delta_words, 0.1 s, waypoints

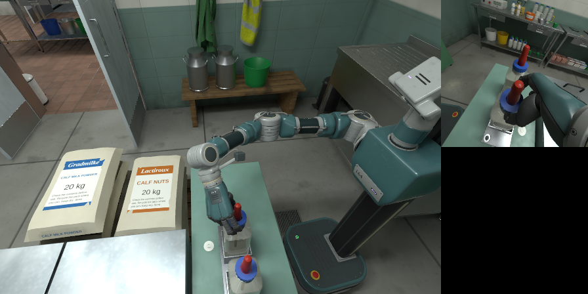R 34 640 325, 40 92 1, 2 1 -100, 53, tips 14 12 124, 24 81 125, 7 80 125, -10 40 66, -21 39 59. Camera 890, -2 71 70, 100 2 0

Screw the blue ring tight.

R near 1 cw 2 close 14t500501500i500498500m500498500r500500500l500500500
